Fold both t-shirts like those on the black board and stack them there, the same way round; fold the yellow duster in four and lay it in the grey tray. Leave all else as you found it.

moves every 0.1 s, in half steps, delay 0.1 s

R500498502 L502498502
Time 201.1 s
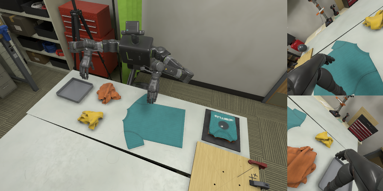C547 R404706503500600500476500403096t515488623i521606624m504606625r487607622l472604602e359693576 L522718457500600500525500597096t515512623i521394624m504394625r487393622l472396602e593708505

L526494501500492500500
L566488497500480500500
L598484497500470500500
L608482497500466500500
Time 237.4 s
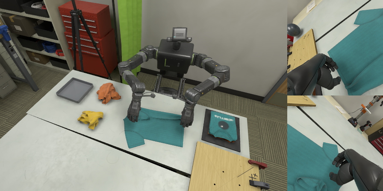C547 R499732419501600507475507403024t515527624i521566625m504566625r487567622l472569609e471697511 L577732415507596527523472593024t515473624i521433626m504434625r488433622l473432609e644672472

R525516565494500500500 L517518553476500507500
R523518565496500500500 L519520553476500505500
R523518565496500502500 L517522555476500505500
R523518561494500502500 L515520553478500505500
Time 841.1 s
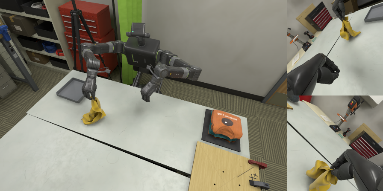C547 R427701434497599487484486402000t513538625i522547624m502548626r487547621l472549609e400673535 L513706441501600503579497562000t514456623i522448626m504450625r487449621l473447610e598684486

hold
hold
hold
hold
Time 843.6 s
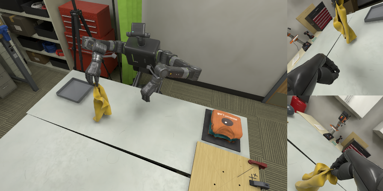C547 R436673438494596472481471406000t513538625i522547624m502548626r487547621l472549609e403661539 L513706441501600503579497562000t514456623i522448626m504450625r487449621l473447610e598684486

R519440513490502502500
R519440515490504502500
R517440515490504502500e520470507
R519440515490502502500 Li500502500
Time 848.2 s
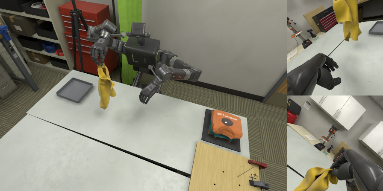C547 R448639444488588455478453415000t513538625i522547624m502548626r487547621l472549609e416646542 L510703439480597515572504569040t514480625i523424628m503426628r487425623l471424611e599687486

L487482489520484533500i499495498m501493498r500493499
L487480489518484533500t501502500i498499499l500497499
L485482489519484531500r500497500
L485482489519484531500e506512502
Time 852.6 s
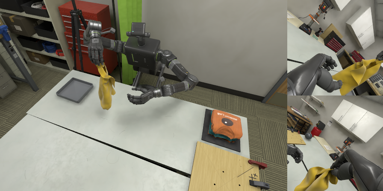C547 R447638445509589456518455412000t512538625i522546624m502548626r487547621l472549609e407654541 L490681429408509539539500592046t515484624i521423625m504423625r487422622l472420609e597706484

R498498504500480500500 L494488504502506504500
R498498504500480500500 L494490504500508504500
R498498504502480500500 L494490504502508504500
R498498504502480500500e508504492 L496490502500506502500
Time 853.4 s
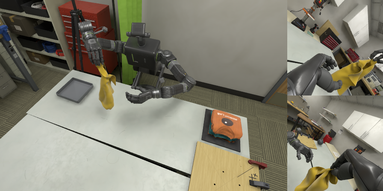C547 R447638445520590461542456420000t512538625i522546624m502548626r487547621l472549609e408657538 L488678430412504548548499588046t515484624i521423625m504423625r487422622l472420609e592708482

R498498504502480500500 L494490504500508502500
R498496504502480500500 L494492504502506502500
R498498502500480500500 L496490504502506504500
R500498504500482500500 L494488504502506504500
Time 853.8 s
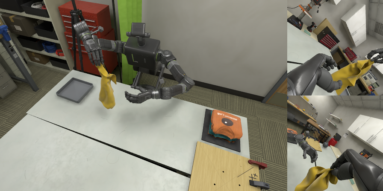C547 R447639445525591465552458426000t512538625i522546624m502548626r487547621l472549609e412657535 L487677430414502552552500586046t515484624i521423625m504423625r487422622l472420609e589708480

R498500504500488500500
hold
hold
hold
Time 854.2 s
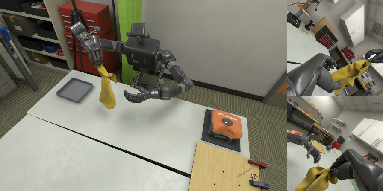C547 R447639445528591468559458431000t512538625i522546624m502548626r487547621l472549609e415657533 L487675430416500554554500584046t515484624i521423625m504423625r487422622l472420609e587708480

R500498504
hold
hold
hold
hold
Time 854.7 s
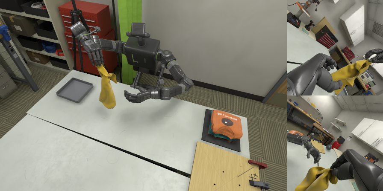C547 R448639445527591468559458431000t512538625i522546624m502548626r487547621l472549609e415657533 L487675430416500554554500584046t515484624i521423625m504423625r487422622l472420609e587708480

hold
hold
hold
hold
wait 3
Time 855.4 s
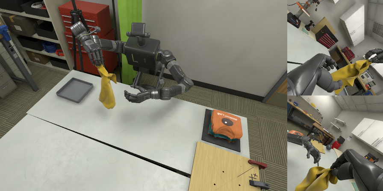C547 R448639445527591468559458431000t512538625i522546624m502548626r487547621l472549609e415657533 L487675430416500554554500584046t515484624i521423625m504423625r487422622l472420609e587708480

hold
hold
hold
hold
hold
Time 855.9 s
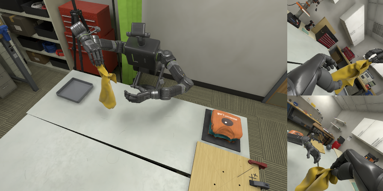C547 R448639445527591468559458431000t512538625i522546624m502548626r487547621l472549609e415657533 L487675430416500554554500584046t515484624i521423625m504423625r487422622l472420609e588708480

hold
L487496511500502500500t500497500i500502500m500503500r500503500l500504500
L475494519t500496500m500501500r500504500
L467492524500504502500t501487498i499507499m500503499
L469492524500504502500t500499500i499500500m500501500
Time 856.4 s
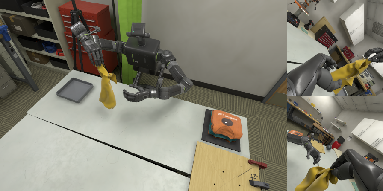C547 R448639445527591468559458431000t512538625i522546624m502548626r487547621l472549609e415657533 L484675432416500555555500584041t515481624i521425625m504424625r487425622l472424609e587708479

L469492524502504502500t500491498i500505499m500504499
L471492525t499504501i500499501m500501501e488494495
L469492524500504502500e488494495
L469492524500504502500e484496493
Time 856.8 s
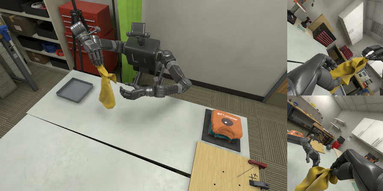C547 R448639445527591468559458431000t512538625i522546624m502548626r487547621l472549609e415657533 L478674437418499556557500583034t515476624i521428625m504427625r488426622l472424609e584708479

L469494524
L469492524502502502500
L471492525500504502500
L471494525
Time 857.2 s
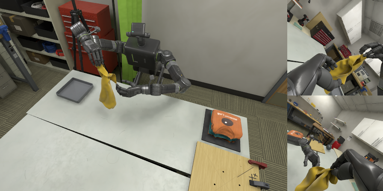C547 R448639445527591468559458431000t512538625i522546624m502548626r487547621l472549609e415657533 L472673441419497558558500581038t515479624i521426626m504426626r488426622l472424609e582708478

L475494521500502500500
L479496517
L483496513
L483496513
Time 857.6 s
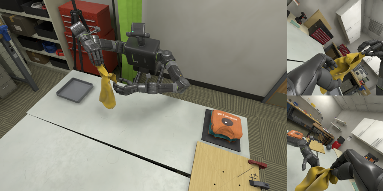C547 R447639445527591468559458431000t512538625i522546624m502548626r487547621l472549609e415657533 L468672444420497560560500580038t515479624i521426626m504426626r488426622l472424609e580707477

L483496515
L483496515
L483496515
L483496515
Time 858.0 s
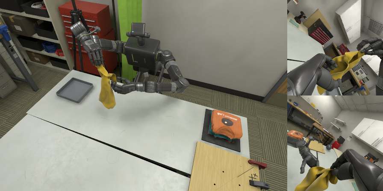C547 R447639445527591468559458431000t512538625i522546624m502548626r487547621l472549609e415657533 L465672447420497560560500580038t515479624i521426626m504426626r488426622l472424609e579707477

L483498515
L485498513
L490498509
hold
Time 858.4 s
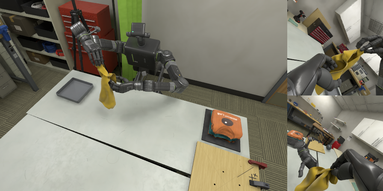C547 R447639445527591468559458431000t512538625i522546624m502548626r487547621l472549609e415657533 L462672449420497560560500580038t515479624i521426626m504426626r488426622l472424609e577706476

hold
hold
hold
hold
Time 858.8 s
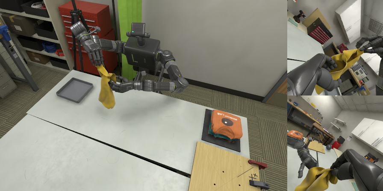C547 R447639445527591468559458431000t512538625i522546624m502548626r487547621l472549609e415657533 L461672449420497560560500580038t515479624i521426626m504426626r488426622l472424609e577706476

hold
hold
hold
hold
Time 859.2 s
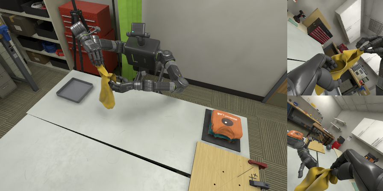C547 R447639445527591468559458431000t512538625i522546624m502548626r487547621l472549609e415657533 L461672449420497560560500580038t515479624i521426626m504426626r488426622l472424609e577706476

hold
hold
hold
hold
hold
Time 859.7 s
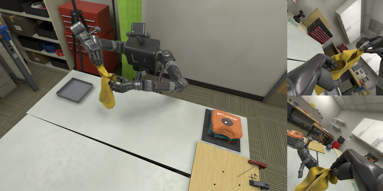C547 R447639445527591468559458431000t512538625i522546624m502548626r487547621l472549609e415657533 L461672449420497560560500580038t515479624i521426626m504426626r488426622l472424609e577706476

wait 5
Lt500495500i500506500m500506500r500505500l500506500
hold
Li500506499m500506499r500506500l500506500
Lt500496500i500506499m500506499r500506500l501505500
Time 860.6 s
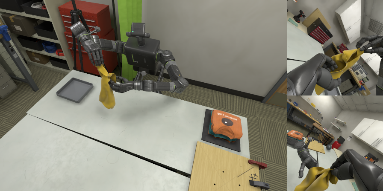C547 R447639445527591468559458431000t512538625i522546624m502548626r487547621l472549609e415657533 L461672449420497560560500580030t515476624i521431626m504431626r488430622l472429609e577706476

Lt500496500i500505500m500506500r500506500l501505500
Lt500496500r500506500l500505500
Lt500496500i500504500m500505500r500506500l500505500
Lt500496500i500505500m500505500r500506500l500504500
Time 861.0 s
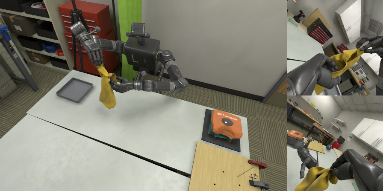C547 R447639445527591468559458431000t512538625i522546624m502548626r487547621l472549609e415657533 L461672449420497560560500580019t515471624i521437625m504437626r488437622l473435609e577706476

Lt500496500i500505500m500505500r500506500l500505500
Lt500495500i500505500m500505500r500506500l500505500
Lt500495500i500505500m500506500r500506500l500505500
Lt500495500i500505500m500506500r500506500l500505500
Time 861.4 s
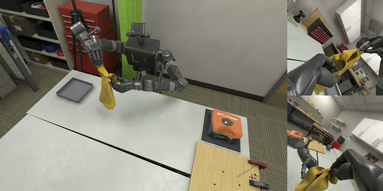C547 R447639445527591468559458431000t512538625i522546624m502548626r487547621l472549609e415657533 L461672449420497560560500580009t515467624i521442625m504443626r487444622l472441609e577706476

Lt500495500i500505500m500506500r500506500l500505500
Lt500495500i500506500m500506500r500505499l500505500
Lt500495500i501506499l500505500
L498496504t500493499i500506498l500504500
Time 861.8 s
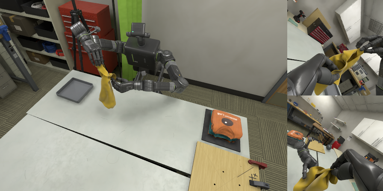C547 R447639445527591468559458431000t512538625i522546624m502548626r487547621l472549609e415657533 L461672449420497560560500580000t515462625i521447626m504450626r487451622l472447609e577706476

Lt500493499i500504499
Lt501484495i499509497m501506497
Lt503473488i498516493m501509495
L500498504t504465483i497521491m501511494
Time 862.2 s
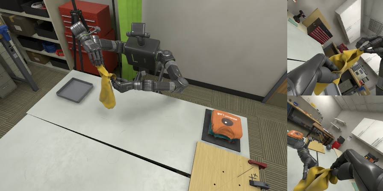C547 R447639445527591468559458431000t512538625i522546624m502548626r487547621l472549609e415657533 L461672449420497560560500580000t515461626i522449626m504451627r487453621l472451609e577706476

hold
Lm501511494
L498498502
hold
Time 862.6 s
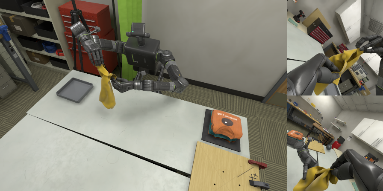C547 R447639445527591468559458431000t512538625i522546624m502548626r487547621l472549609e415657533 L461672449420497560560500580000t515461625i522450626m505452626r487453621l472451609e577706476

hold
Lt504466483
Lm498510494
hold
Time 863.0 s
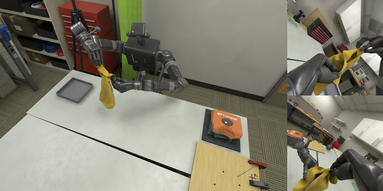C547 R447639445527591468559458431000t512538625i522546624m502548626r487547621l472549609e415657533 L461672449420497560560500580000t515461625i522450626m507452626r487453621l472451609e577706476

hold
hold
hold
R503504516500496500500 L508490500488500493500
R505512528502492502500 L516480497477498487500e506466500
